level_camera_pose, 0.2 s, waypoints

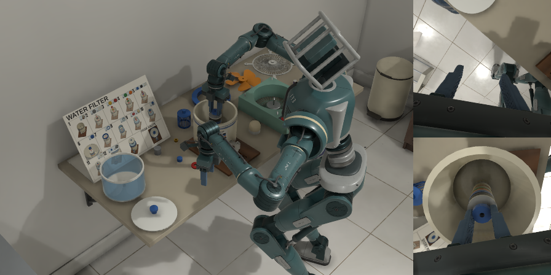R 42 1384 1814, 0 100 -1, 80 0 -60, 29. L 10 1372 1413, -1 100 1, 34 0 94, 64. Base. Camera 2297, 0 64 76, 100 0 0
R511846703500600499580500440029 L502843603499600501534500594064 B500500500

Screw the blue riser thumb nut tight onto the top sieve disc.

R511846703500600500503500400023 L502843603499600501534499594064
